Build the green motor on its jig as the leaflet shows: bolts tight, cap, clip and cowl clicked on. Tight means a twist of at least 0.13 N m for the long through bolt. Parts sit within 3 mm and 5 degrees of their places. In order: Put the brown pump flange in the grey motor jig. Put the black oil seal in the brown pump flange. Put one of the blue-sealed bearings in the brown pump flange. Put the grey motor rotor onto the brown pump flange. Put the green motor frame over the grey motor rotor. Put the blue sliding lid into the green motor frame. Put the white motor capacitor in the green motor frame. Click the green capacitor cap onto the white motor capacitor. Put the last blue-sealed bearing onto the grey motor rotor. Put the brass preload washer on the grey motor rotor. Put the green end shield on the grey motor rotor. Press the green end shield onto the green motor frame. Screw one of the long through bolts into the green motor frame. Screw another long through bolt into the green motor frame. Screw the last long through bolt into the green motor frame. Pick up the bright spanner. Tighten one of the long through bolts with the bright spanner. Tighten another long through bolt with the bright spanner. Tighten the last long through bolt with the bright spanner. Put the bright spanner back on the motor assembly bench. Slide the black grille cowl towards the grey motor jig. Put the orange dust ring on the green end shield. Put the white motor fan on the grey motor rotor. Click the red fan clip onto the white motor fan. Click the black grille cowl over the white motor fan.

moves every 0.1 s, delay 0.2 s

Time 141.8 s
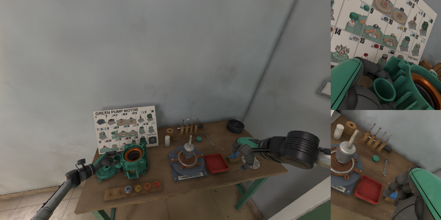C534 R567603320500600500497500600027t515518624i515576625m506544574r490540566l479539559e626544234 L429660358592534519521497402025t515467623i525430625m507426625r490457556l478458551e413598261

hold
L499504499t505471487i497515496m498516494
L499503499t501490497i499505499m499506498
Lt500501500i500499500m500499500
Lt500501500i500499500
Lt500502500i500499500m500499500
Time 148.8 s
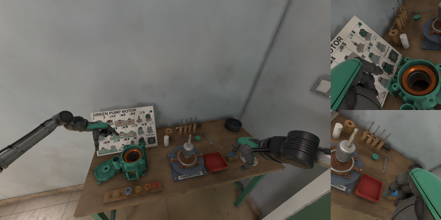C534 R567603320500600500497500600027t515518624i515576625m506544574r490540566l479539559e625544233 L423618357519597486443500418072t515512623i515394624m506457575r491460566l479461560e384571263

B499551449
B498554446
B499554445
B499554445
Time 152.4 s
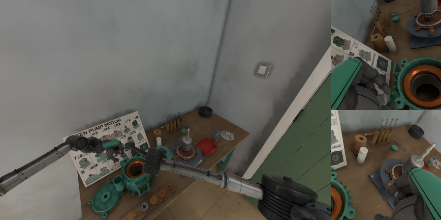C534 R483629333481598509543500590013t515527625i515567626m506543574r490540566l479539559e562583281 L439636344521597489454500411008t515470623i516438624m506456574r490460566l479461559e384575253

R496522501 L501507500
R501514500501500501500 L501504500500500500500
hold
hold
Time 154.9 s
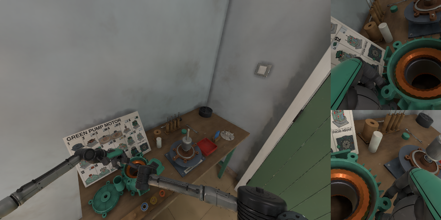C534 R478653335479597511545500589005t515533625i515562626m506544574r490540566l479539559e554589276 L439653345521597490455500411006t515469624i515438625m506456574r490460566l479461560e390583253

R499500501i501493499 L501500499t500495500i500505500
R498500501t501506498i500497499r500500499 L502500499t500495500i500502500
Rt501511498i501495498m500500498r500500498l500501499 L503500499t500497499i500504499
R497499500t502514497i501492497m500500497r500500497l500500497 L503500499t501493497i501508497m500500498r500500498l500500499
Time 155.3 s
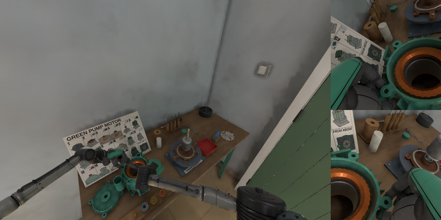C534 R478654335479597511545500589000t514534624i516554626m506544574r490540566l479539559e554589276 L439653345521597490455500411000t515464625i516443626m506456574r490460566l479461560e390583253

R497499501t503513496i502490496m500500497r500500497l501500497 L503499499t502489496i502512496m500500497r500500497l501500497
R497499502t504513496i502489496m500500497r500500497l501500497 L504499499t503488496i502513495m500500497
R496499502t504513496i502488496m500500497r500500497 L505499499m500500497r500500497l501499497
R495498502i502489496m500500497r500500497l500500498 L505498499m500500497r500500497
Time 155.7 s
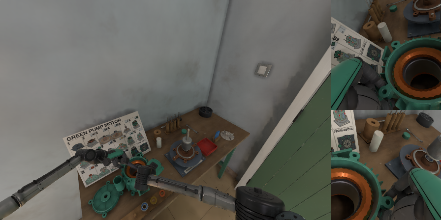C534 R477654335479597510545500589000t513538624i516554625m506544572r490540563l479539557e553589276 L440654344521597490455500411000t514462624i516445625m506456572r490460564l479461558e391583253

Rt505513496m500500497r500500497l500500498 L506498498t505488496i502510496m500500497r500500497l500500498
R495498501t507513496m500500497l500501498 L506498498m500500497r500500497l500500498
Ri502490496m500500497r500501497l500501498 L507498498
Lm500500497r500499497l500499498
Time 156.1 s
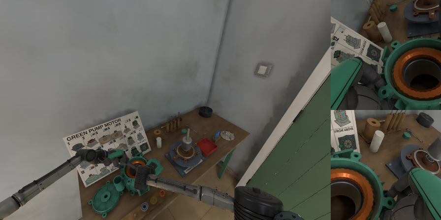C534 R477654335480597510546500589000t512538624i517553625m506544568r491540559l479539553e553589276 L440654344521597490455500411000t513462624i516446625m506456568r490460560l479460555e391583253

R495497502t507513496m500500497l500501499
Rm500501498r499501499 Lt508488496m500500497l500499498
Li501509497r499499499
Rt507513496m500501499r499501499l500501499
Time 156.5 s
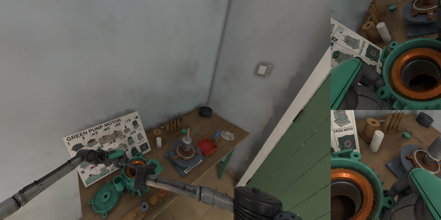C534 R476654336480597511546500589000t512539624i517552624m506544564r491541557l479541552e552589276 L441654344520597489455500411000t512462624i517446624m506456565r491459557l479459552e391584253

Rt508521492i503483493r500501500l500501500 Lt509480492i503516493m500499500r499498499
R494497502t510530486i505475487 L505497500t510471486i505525487m500499500
Rr500501500 L506497499t511471486m500499499
R494495502i505476487r500501499 L506496499
L506495499
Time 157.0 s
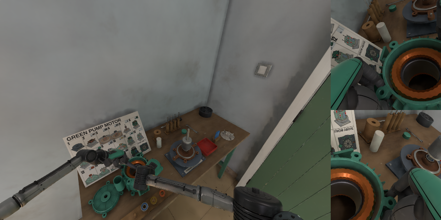C534 R476655336480597511546500589000t512540623i517551624m506545563r490542557l478542551e552589276 L441654344520597489455500411000t512460623i517448624m506455564r490457556l478459551e391584253

R494494502 L506494500
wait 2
R494493501 L506493500t512472486i504522489l500499499
R494492501t512529486l500500499
R494491501 L506491500t507473487i505524487
R494489501 L507490500
R494487500t507528487i505475487 L506488500
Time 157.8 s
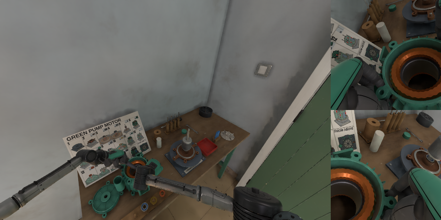C534 R476655335480597510546500589000t512541623i517551624m506545563r490543556l478542551e552589275 L441654343520597489455499411000t512461623i517448624m506455563r490457556l478458551e391583253

R494485500 L506486500
R493484500 L506484500
R494483499 L506483500
R494483498 L506482499
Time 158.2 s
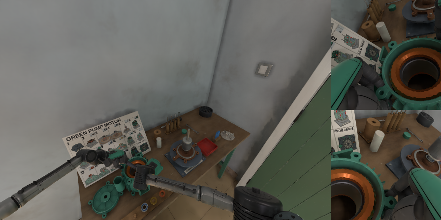C534 R477654335480598510546500589000t510541623i517552624m506545563r490543556l478542550e552588275 L441654343520597488455499411000t511461623i517448623m506455563r490457556l478458551e390583252

R494483498 L506483499
R494483499 L506483500
R494483499 L506483500
R494484499 L506483500
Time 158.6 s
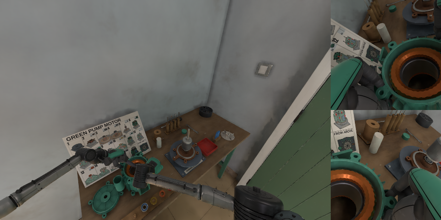C534 R476652335480597510546500589000t510541623i517552624m506545563r490543556l478542550e553588275 L441652343520597488455499411000t511461623i517448623m506455563r490457556l478458551e390582252

R494485499 L506484500
R494486499 L506485500
hold
hold
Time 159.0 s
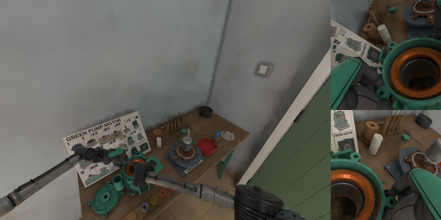C534 R477650335480598510546500589000t510541623i517552624m506545563r490543556l478542550e553588276 L441650343520597488455498411000t511461623i517448623m506455563r490457556l478458551e389582252

hold
R493486498 L506485500
R493483498 L506482500
R492479499 L507478499
R493476499e499492508 L508476499
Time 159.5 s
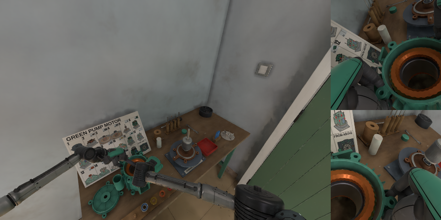C534 R476650335480598510546500589000t510541623i517552624m506545563r490543556l478542550e553588276 L441649343520597488455498411000t511461623i517448623m506455563r490457556l478458551e389581252

R493473499 L508474499
R493472498 L507472499
R493472498 L507471499
R493472498 L507471499
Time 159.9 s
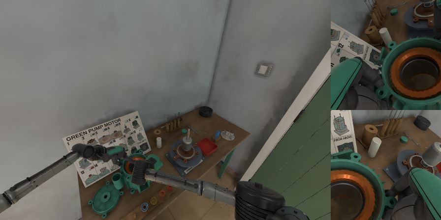C534 R476645335480598510546500589000t509541623i517552624m506545563r490543556l478542550e554586277 L441645343520597488455499410000t511461623i517448623m506455563r490457556l478458551e388580252

R493473498 L507473499
R493475498 L507475499
R493479499 L507478499
R493482499 L507481499
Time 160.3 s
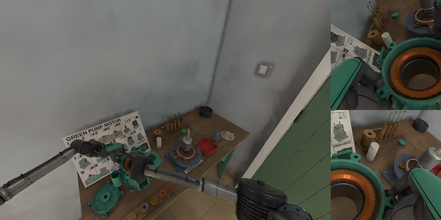C534 R476639335480597510547500589000t509541623i517552624m506545563r490543556l478542550e555585278 L441639343520597488456499410000t510461623i517448623m506455563r490457556l478458551e385576252

R493484498 L507484500
hold
hold
hold
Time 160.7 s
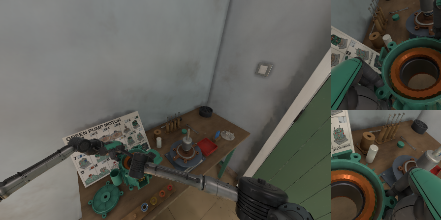C534 R476636335480598510547500589000t509542623i517552624m506545563r490543556l478542550e555585279 L441636343520597488455498410000t510461623i517448623m506455563r490457556l478458551e385576252

R498485501 L511484501
R502483503 L516481504
R505480505 L519479505
R505481505 L519479506
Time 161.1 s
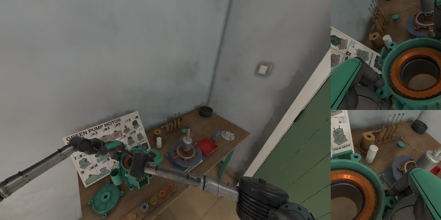C534 R477636336480598510546500589000t509542623i517552624m506545563r490543556l478542550e556584279 L442636343520597488456498410000t510461623i517448623m506455563r490457556l478458551e385576252

R505480505 L519480505
R505480504 L519479505
R505481504 L518480504
R503481504501498501500e506492506 L517480504
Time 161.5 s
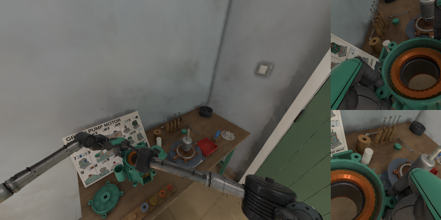C534 R481633339480597510547501588000t509542623i517552624m506545563r490543556l478542550e559584279 L447633346520597488456498410000t510461623i517448623m506455563r490457556l478458551e387578255

R500484502 L514483502
hold
L507486499
hold
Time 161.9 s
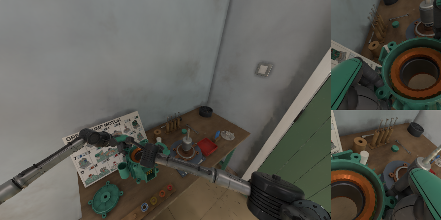C534 R485631341480598510546501589000t509542623i517552624m506545563r490543556l478542550e562582280 L450631348520597488456498410000t510461623i517448623m506455563r490457556l478458551e389579257

hold
R498479500 L512479501
R504471503 L517470503
R509463507 L522462506
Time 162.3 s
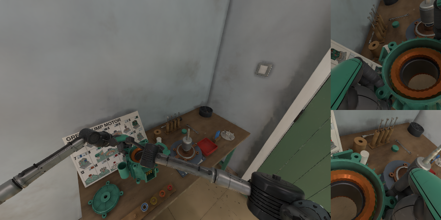C534 R485630340480598509546501589000t509542623i517552624m506545563r490543556l478542550e563582280 L450630348520597488456498410000t510461623i517448623m506455563r490457556l478458551e390579258

R510462507501498501500 L524460506502500499500
R511460507 L524459506
R511460506501497501500e512484508 L524459506502500499500
R510459506e511483509 L523458506
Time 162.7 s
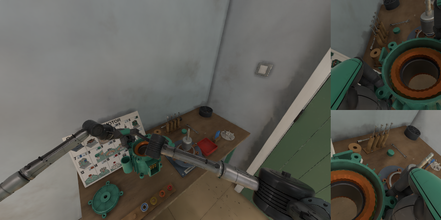C534 R490622344480597510546501589000t509542623i517552624m506545563r490543556l478542550e566580281 L456622351520597488456498410000t510461623i517448623m506455563r490457556l478458551e391579262

R510460507e510484508 L523458505
R510460507 L523458505502500499500
R511460506 L524459505
R511459506501497501500 L524458505
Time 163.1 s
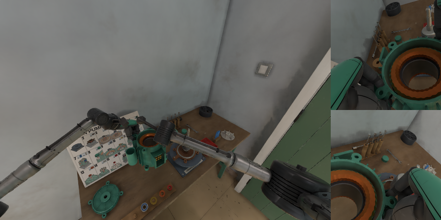C534 R498609348480597509545501589000t509542623i517552624m506545563r490543556l478542550e573574284 L463609355520597488457498410000t510461623i517448623m506455563r490457556l478458551e396579270

R511460506 L524458505
R511460506 L524458504502500499500
R511460505 L524459504
R511461506502498500500 L525460505
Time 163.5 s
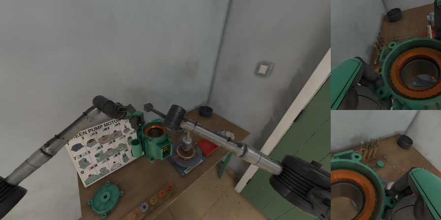C534 R503600351479597509544501590000t509542623i517553624m506545563r490543556l478542550e576571284 L469600358520597488458498409000t510461623i517448623m506455563r490457556l478458551e399578275

R513463507502497500500e508482505 L526461506
R515466508e510482504 L528464506
R518469509 L531467507502500499500
R520474510501498501500 L533472509
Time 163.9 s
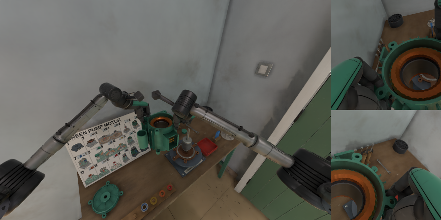C534 R511590355480597509543501590000t509542623i517553625m506545563r490543556l478542550e580566285 L476590362520597488458498409000t510461623i517448623m506455563r490457556l478458551e406575283

R522477512 L535475510
R523481512 L536479510
R523484512502497500500 L536482510
R523486512 L536484510
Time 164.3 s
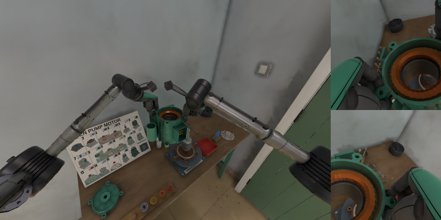C534 R522584361479597509543501590000t509542622i517553625m506545563r490543556l478542550e587562284 L487585368520597488459497409000t510461623i517448623m506455563r490457556l478458551e417572293

R522486512 L536484510503500498500
R522486512 L536483510
R522486512 L536483510
R521486512502498501500 L536483509
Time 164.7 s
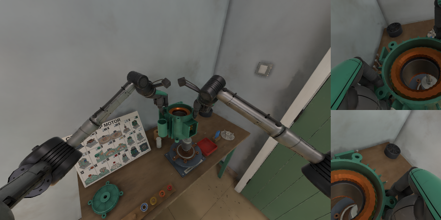C534 R533584367479597508542501591000t509542623i517553625m506545563r490543556l478542550e590561282 L498585373520597489460498408000t510461623i517448623m506455563r490457556l478458551e425570297

R520485512e506490500 L535483508
R516486509 L531482507
R511485506502498500500 L525482504
R502485501 L517483499
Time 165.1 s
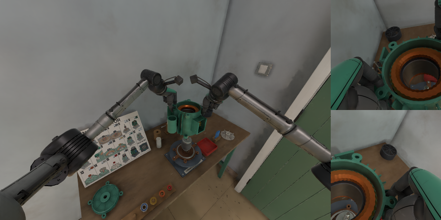C534 R544584373479597508542502591000t509542623i517553625m506545563r490543556l478542550e594560280 L508584379520597489460498408000t510461623i517448623m506455563r490457556l478458551e435566301

R495485498
L506483494
hold
L506483494502501499500
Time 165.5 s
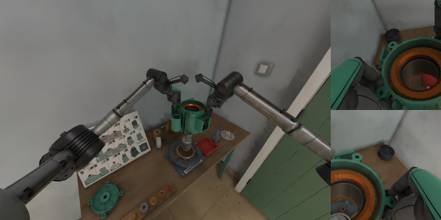C534 R548584375479597508542501591000t509542623i517553625m506545563r490543556l478542550e595559279 L512584381520597489460498408000t510461623i517448623m506455563r490457556l478458551e440564302

hold
hold
R490491495504497500500 L505489491505500498500
R488497492506496499500 L502495488507499497500
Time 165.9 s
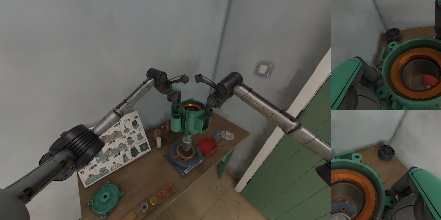C534 R548584375479597508542501591000t509542623i517553625m506545563r490543556l478542550e595559279 L512584381520597489461498408000t510461623i517448623m506455563r490457556l478458551e441564302

R488506492506496499500 L502504488
R490512494 L504509491
R492516497 L507513494
R493517498 L508514496
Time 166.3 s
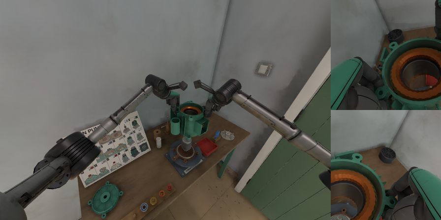C534 R547589374480597512540497592000t509542623i517553625m506545563r490543556l478542550e596561277 L511589380521598494462502407000t510461623i517449623m506455563r490457556l478458551e437568300

R493515498 L508513496
R492514497 L507511495
R492510497 L506508494
R491506496e498501500 L506503495
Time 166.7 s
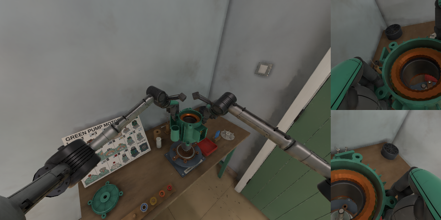C534 R547603374480597512540497592000t509542623i517553625m506545563r490543556l478542550e596567274 L511603379521598493462502407000t510461623i517448623m506455563r490457556l478458551e437574297

R492497497 L507495495
hold
hold
hold
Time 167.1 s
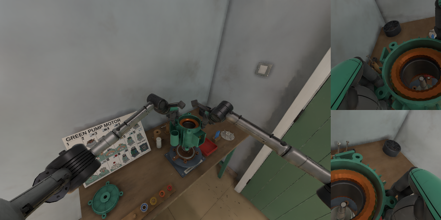C534 R547608374480597512539497592000t509542623i517553625m506545563r490543556l478542550e596569274 L511609380521598494462502407000t510461623i517448623m506455563r490457556l478458551e437576296

R492486497 L507484495
R492488497 L507485495
R492491498 L507488495503501499500
R492492498 L507489496
R492492498 L507490496
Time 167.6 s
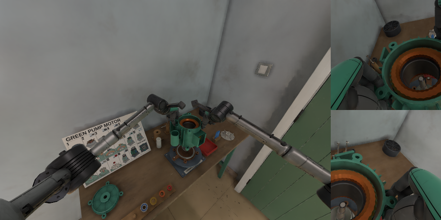C534 R547609374480597512539497592000t509542623i517553625m506545563r490543556l478542550e596569274 L511609379521598494462502407000t510461623i517448623m506455563r490457556l478458551e437576296

R492492497503499501500 L508489496503501498500
R493492497 L508489495
R493492497 L508488495
R492491498 L507488496
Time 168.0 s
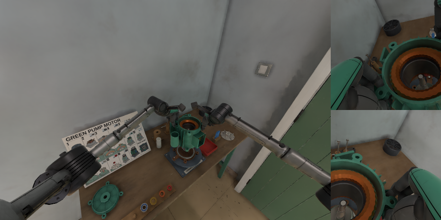C534 R547612374479597513540496592000t509542623i517553625m506545563r490543556l478542550e596570273 L511612379521598495462503407000t510461623i517448623m506455563r490457556l478458551e437577295

R492492498 L507489496
R492492498 L507489496
R492492498 L507489496
R492492498 L507489496
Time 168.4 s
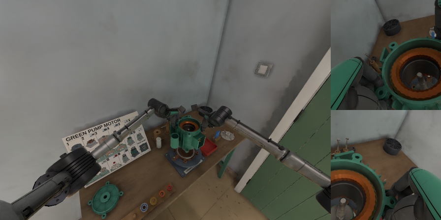C534 R547614374479597513540496592000t509542623i517553625m506545563r490543556l478542550e595571272 L511614379521598495462503407000t510461623i517448623m506455563r490457556l478458551e437578294

R492492498 L507490496
R492492498 L507490496
R492491498 L507489496
R492491498 L507488496
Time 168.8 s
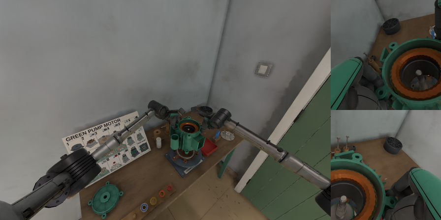C534 R547617374479597513540496592000t509542623i517553625m506545563r490543556l478542550e595572272 L511617379521598495462503407000t510461623i517448623m506455563r490457556l478458551e438579294

R492491498 L507489496
R492492498 L507489497
R492492499 L507489497
R492492499 L507489497
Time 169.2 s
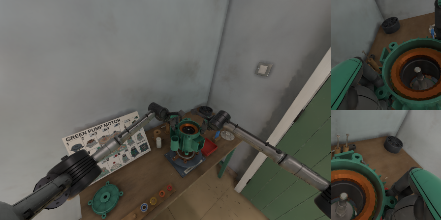C534 R547619373479597513540496592000t509542623i517553625m506545563r490543556l478542550e595572272 L511619379521598495462503407000t510461623i517448623m506455563r490457556l478458551e438579293

R492492498 L507490496
R492491498 L507489496
R492491498 L507489496e499497503
R492491499 L507489496
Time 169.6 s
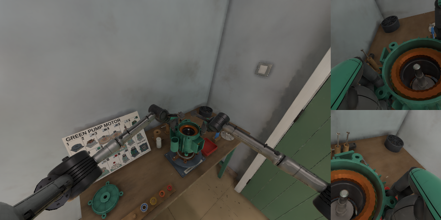C534 R547622373479597513540496592000t509542623i517553625m506545563r490543556l478542550e594573271 L511622379521598495462503407000t510461623i517448623m506455563r490457556l478458551e438580293

R492492499 L507490497
R492492499 L507489497
R492491498 L507489497
R491492498 L507489496
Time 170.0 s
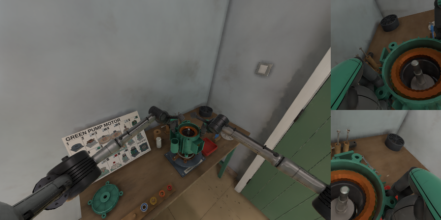C534 R547624374479597513540496592000t509542623i517553625m506545563r490543556l478542550e594574271 L511624379521598495462503407000t510461623i517448623m506455563r490457556l478458551e438580293

R492492498 L507489496
R492492498 L507489496
R492492499 L507490497
R492492499 L507490497
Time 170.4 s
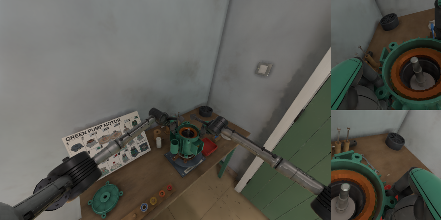C534 R547626373479597513540496592000t509542623i517553625m506545563r490543556l478542550e593575271 L511626379521598495462503407000t510461623i517448623m506455563r490457556l478458551e438581293

R492492499 L508490497
R492491498 L508489497
R492491498 L507489497
R492492499 L507489496
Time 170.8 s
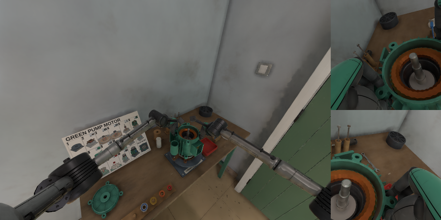C534 R547629373479597513540496592000t509542623i517553625m506545563r490543556l478542550e593576271 L511629379521598495462503407000t510461623i517448623m506455563r490457556l478458551e438581292

R492492499e499497503 L507489496
R492492499e499496503 L508489497
R492491499 L508489497
R492491499 L508490497
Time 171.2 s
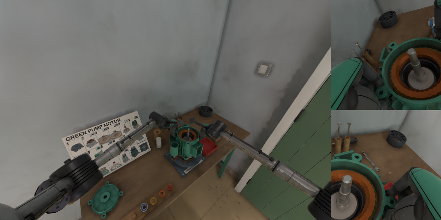C534 R547631373479597513539496592000t509542623i517553625m506545563r490543556l478542550e592576271 L511631379521598495462503407000t510461623i517448623m506455563r490457556l478458551e439582292

R492492499 L507490497
R492492499 L508489497
R492492499 L508489497
R492492499 L508490497
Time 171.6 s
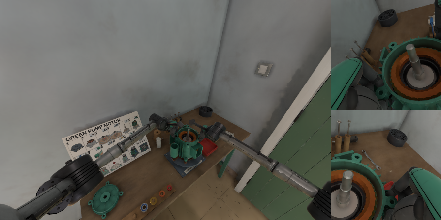C534 R547634373479597513539496592000t509542623i517553625m506545563r490543556l478542550e592577271 L511634379521598495462503407000t510461623i517448623m506455563r490457556l478458551e440582292

R492492499 L507490497
R492492499 L507489497
R492492499 L507489497
R492492499502499500500 L508490497
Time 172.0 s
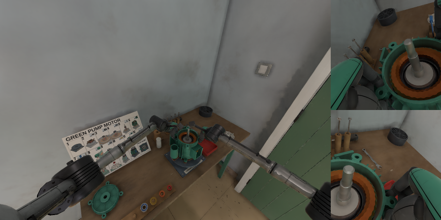C534 R547636373479597513539496592000t509542623i517553625m506545563r490543556l478542550e591578271 L511636379521598495462503407000t510461623i517448623m506455563r490457556l478458551e440583291

R492491498 L508489497
L507489497
hold
hold
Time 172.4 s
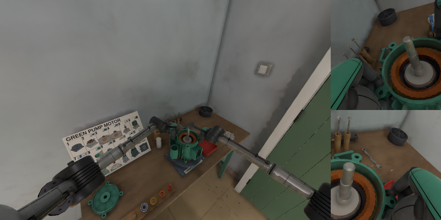C534 R547637374479597514540495592000t509542622i517553625m506545563r490543556l478542550e591578271 L511637380521598496462504408000t510460622i517449623m506455563r490457556l478458551e441583291

R496492500498498501500t506517493i503482492 L505491499498500499500t505482493i503516493
R500494501495497501500t502504499i501495499 L502492501495499499500t501496499i501504499
R503495501496497501500t500499500i500501500 L499494501t500501500i500499500
R504497501i499501500 L497496501t500501500i500499500
R506497500t499499499i499501499 L495497502500500500500t500501499i500500499
